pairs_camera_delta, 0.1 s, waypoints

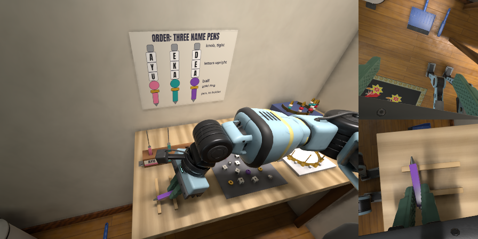R -18 205 408, -42 77 48, -33 -63 71, 10. L -471 102 231, 0 81 59, 95 -18 25, 110. Base. Head -18 36. Camera 464, 0 -81 -59

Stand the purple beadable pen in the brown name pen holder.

R: position x=+5 y=-11 z=+7 rotation rx=+5.5 ry=-1.5 rz=-5.8 grip=-10 | L: position x=+0 y=+0 z=+0 | base forward=+0 left=+0 turn_left=+0.0 | head pan=+0.3 tilt=+0.1
